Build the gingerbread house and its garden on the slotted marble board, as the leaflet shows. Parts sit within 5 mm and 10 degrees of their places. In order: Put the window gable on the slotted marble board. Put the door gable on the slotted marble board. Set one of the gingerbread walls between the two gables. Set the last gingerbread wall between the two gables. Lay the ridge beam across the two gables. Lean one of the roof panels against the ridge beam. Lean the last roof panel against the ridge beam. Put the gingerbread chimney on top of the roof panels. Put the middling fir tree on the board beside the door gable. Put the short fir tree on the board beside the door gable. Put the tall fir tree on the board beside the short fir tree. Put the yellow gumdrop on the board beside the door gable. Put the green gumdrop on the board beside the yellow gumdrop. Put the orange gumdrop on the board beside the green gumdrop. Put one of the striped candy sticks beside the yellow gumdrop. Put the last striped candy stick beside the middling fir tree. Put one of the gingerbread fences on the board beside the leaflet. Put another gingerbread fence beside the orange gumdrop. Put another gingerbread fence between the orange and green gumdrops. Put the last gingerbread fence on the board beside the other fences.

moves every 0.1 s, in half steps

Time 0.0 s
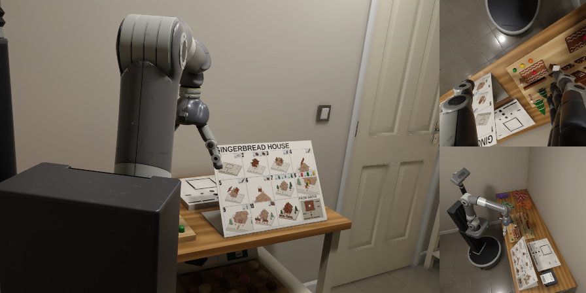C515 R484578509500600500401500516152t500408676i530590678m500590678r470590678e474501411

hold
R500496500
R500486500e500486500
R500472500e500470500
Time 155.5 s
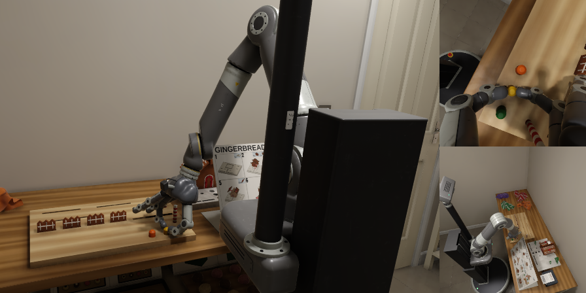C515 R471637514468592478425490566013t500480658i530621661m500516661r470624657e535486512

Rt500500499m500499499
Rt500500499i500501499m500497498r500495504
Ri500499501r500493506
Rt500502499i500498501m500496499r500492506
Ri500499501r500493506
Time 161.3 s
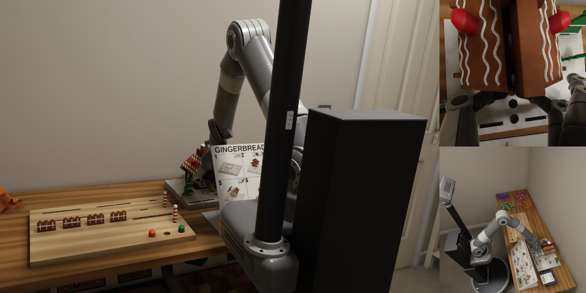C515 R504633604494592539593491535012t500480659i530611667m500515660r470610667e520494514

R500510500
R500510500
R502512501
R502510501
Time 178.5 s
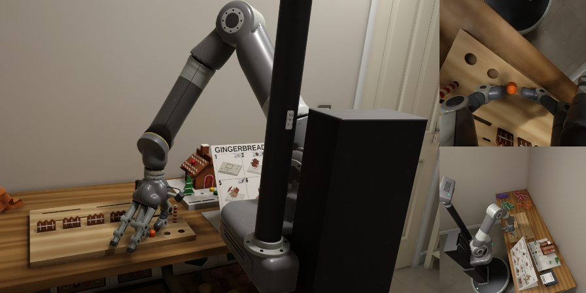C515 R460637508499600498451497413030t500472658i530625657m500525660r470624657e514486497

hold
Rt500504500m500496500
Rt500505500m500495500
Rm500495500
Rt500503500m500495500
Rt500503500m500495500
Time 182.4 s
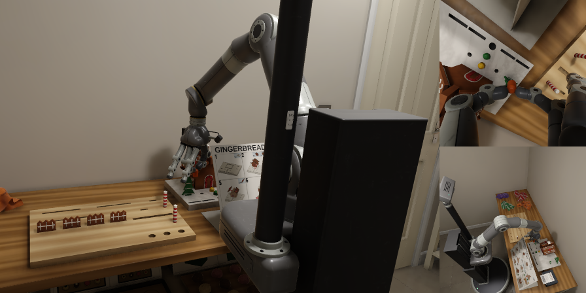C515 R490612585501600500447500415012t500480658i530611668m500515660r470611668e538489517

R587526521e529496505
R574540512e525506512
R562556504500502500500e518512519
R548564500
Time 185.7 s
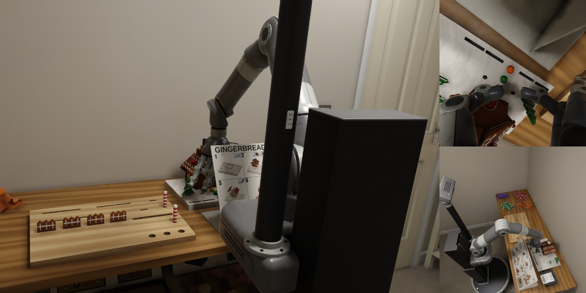C515 R507622589501600501446501416030t500472658i530620661m500525660r470618663e543491521

R457428502i500504496r500505496
R448442494t500504500m500496500r500507493
R433460482499498502500t500503499i500501499m500497499r500505496
R420474472t500503500i500503497m500497500r500503497
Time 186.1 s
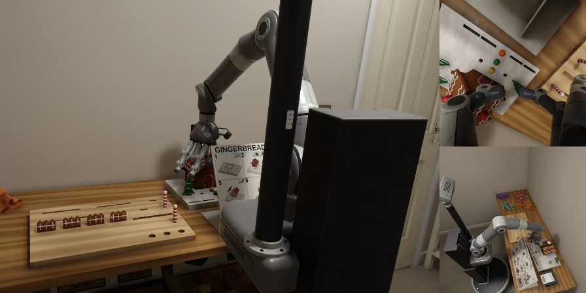C515 R493608586500600501447501415025t500474658i530621661m500523660r470624658e540487516

R408490460500498500500t500501499i500503497m500498499r500501500
R402504450500496500500i500500499m500498499r500495505
R408512442499496502500i500504496m500499500r500500499
R422516435500496504500t500501500i500503497m500498500r500499501
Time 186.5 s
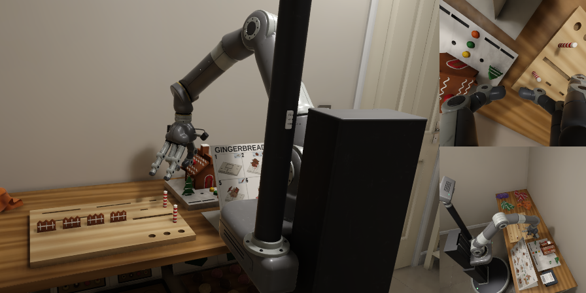C515 R472609575500600500449500414022t500475657i530618663m500521659r470622659e531488514

R443518427501492507500t500500501i500507494m500500501r500503497
R466518420501488507500t500501501m500501501r500502498
R488518413502482510500i500505496
R506518406500478513500i500503497
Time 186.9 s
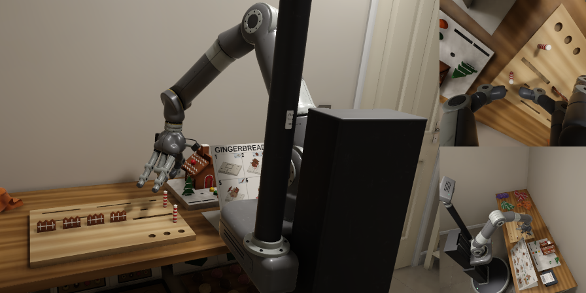C515 R466613559495600502456499410022t500476658i530623658m500521660r470620661e530484508

R522518400500478513500r500503497
R532518402500478513500r500503497
R532520418500480513500r500503497
R529520438499484511500r500503497
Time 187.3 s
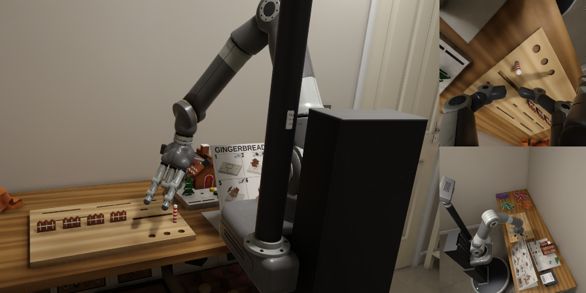C515 R472618537483599501474497404022t500476658i530624657m500521660r470618663e538478500

R521520464r500503497
R517520483r500503497
R509514495498498499500
hold
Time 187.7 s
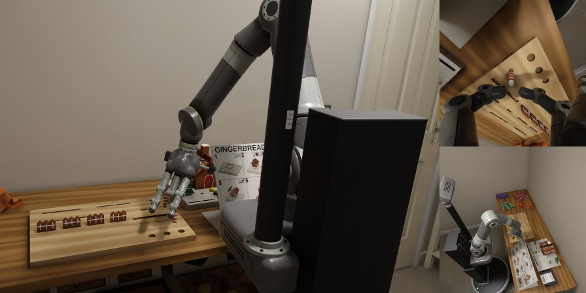C515 R475621533482598500476496403022t500476658i530625657m500521660r470616665e540477499

hold
hold
R500518500r500506495e489506506
R500538500
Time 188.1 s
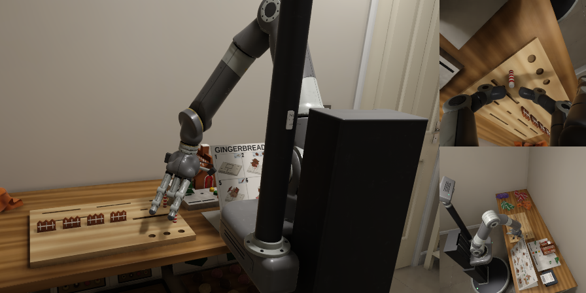C515 R475624533483598500476496403022t500476658i530625657m500521660r470617664e539478500

R498540499
R500530500r500505496
R503514499r500505496
R501504498r500505496
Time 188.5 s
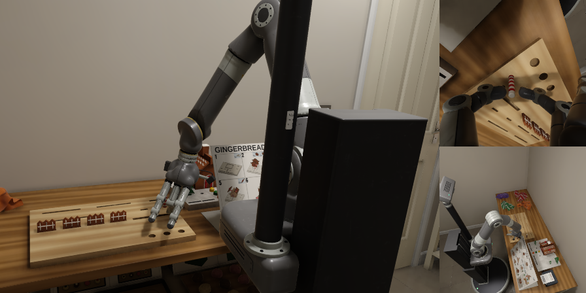C515 R475630533483598500476496403022t500476658i530625657m500521660r470622660e536481504

Rr500504496
Rt500504500m500496500
Rt500505500m500495500r500502498
Rt500505500m500495500
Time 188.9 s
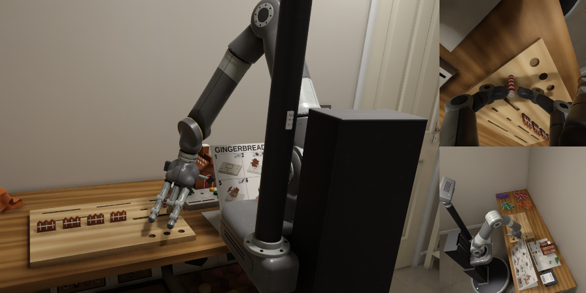C515 R475630533483598500476496403015t500480658i530625657m500518660r470621660e536481504

Rt500504500m500495500
Rt500503500m500495500
Rt500503500m500495500
Rt500500499m500498499
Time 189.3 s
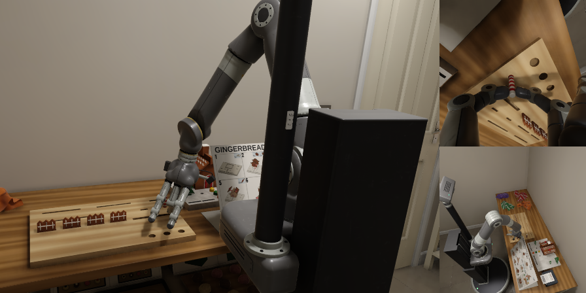C515 R475629533483598500476496403009t500482659i530625657m500514661r470621660e536481504

Rt500501498i500496503m500496497r500501499
Rt500503497i500493506m500494496r500497503
Ri500492506m500494496r500493506
Rt500505498i500492506m500493497r500492506
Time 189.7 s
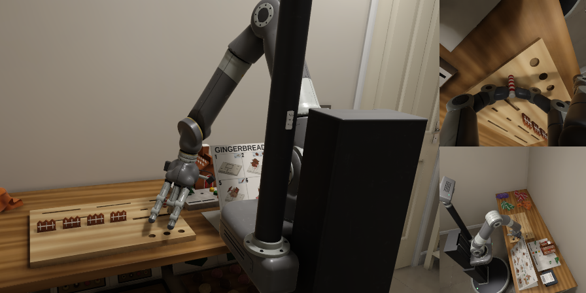C515 R475630533483598500476496403008t500482657i530618662m500513659r470618663e536481504

Ri500492506r500492506
Ri500492505r500494504
Ri500492505r500494504
Ri500492505r500495503
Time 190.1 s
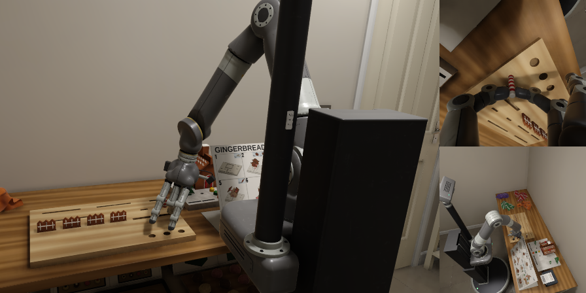C515 R475630533483598500476496403007t500483657i530607669m500513660r470608670e536481504

R500498500i500492505r500495503
R500486500i500492505r500496502
R500472500i500491504r500496502
R500464500i500494503r500496502
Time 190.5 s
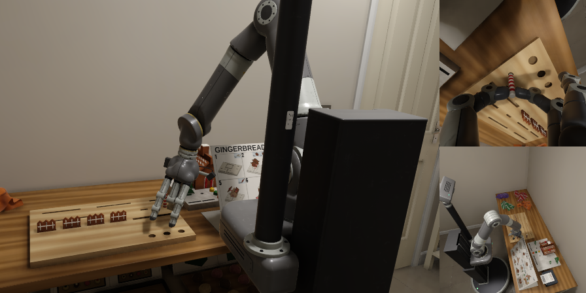C515 R475625533483598500476496403007t500483657i530597675m500513660r470603673e537479502

R500460500i500496502r500496502
R500446500r500496502
R501430503
R502426505r500497501
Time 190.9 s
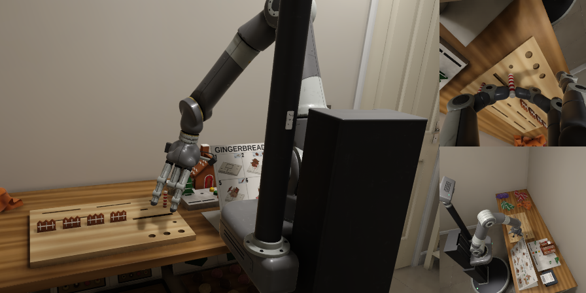C515 R475614533482598500476496403007t500483657i530595676m500513660r470599675e542474494

R502432514
R508442535500502500500r500497501
R515448558499506502500
R521456583497514501500
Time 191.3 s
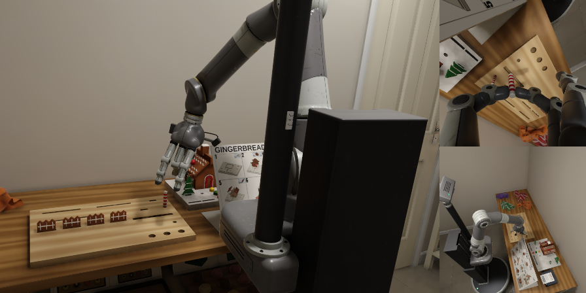C515 R477599543482598501473496404007t500483657i530595677m500513660r470596676e547472488

R526466605498522499500
R532476616498524499500
R536486618500522500500
R543494617500522500500
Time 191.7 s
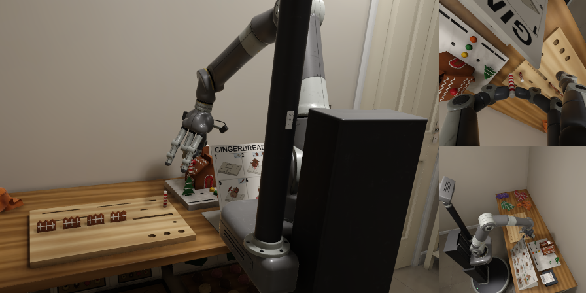C515 R485594568482598502457494410007t500483657i530595677m500513660r470595676e549475498

R549500613500522500500
R559510607502524501500
R570520601502526501500
R578532589502528501500
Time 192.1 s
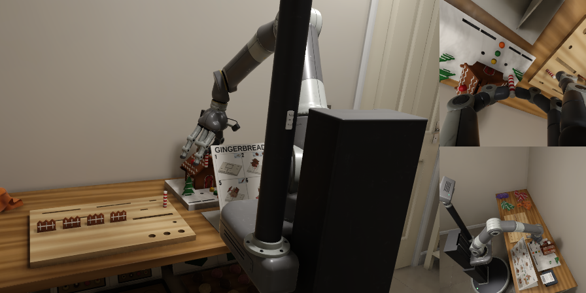C515 R499597592482598505440494420007t500483657i530595677m500513660r470595676e551482510

R581544577502528501500
R571556561502526501500
R555566548502520501500
R538572533502510501500
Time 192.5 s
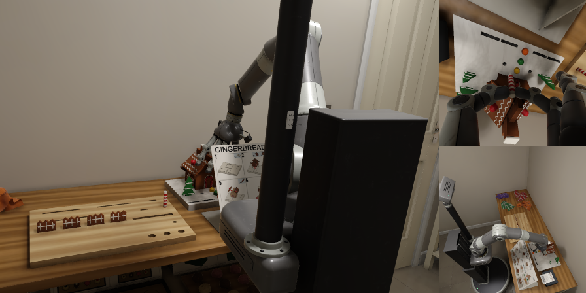C515 R513611605483598508428493431007t500483657i530595677m500513660r470595676e555489520

R524574520
R511560510e493524525
R502542501e491516515
R497520497501500498500
